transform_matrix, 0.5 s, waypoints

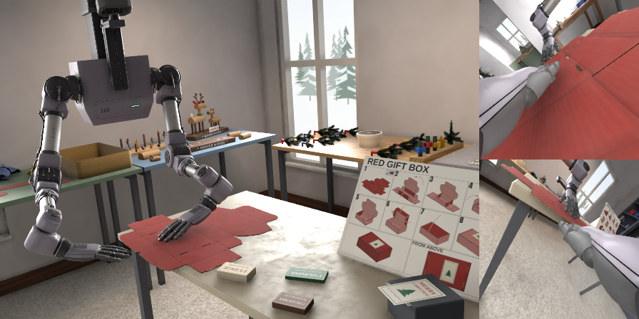R 488 -254 699, 9 30 -95, 25 92 32, 29, tips 55 104 74, 30 143 97, 5 154 102, -20 147 96, -44 123 85. L 507 43 725, 3 -24 -97, -7 97 -24, 30, tips 56 -104 74, 30 -144 97, 5 -154 101, -20 -144 98, -45 -123 84. Base. Camera 1934 -520 1366, -85 48 -23, 51 86 -9
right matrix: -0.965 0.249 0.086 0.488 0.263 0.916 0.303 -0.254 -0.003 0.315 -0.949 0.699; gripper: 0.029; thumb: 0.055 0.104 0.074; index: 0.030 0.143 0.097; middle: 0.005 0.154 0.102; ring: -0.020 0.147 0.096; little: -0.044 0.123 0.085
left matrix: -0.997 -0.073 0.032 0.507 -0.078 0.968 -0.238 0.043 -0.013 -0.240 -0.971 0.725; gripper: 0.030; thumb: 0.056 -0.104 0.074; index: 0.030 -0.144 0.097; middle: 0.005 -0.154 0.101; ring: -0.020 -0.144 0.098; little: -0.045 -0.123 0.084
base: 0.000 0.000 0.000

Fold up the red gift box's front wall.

right matrix: -0.965 0.248 0.083 0.492 0.261 0.918 0.299 -0.223 -0.002 0.310 -0.951 0.720; thumb: 0.056 0.104 0.074; index: 0.030 0.142 0.098; little: -0.044 0.122 0.085
left matrix: -0.997 -0.080 0.015 0.503 -0.081 0.978 -0.190 0.045 0.001 -0.190 -0.982 0.716; gripper: 0.015; index: 0.030 -0.142 0.098; middle: 0.005 -0.141 0.114; ring: -0.020 -0.145 0.094; little: -0.044 -0.124 0.084
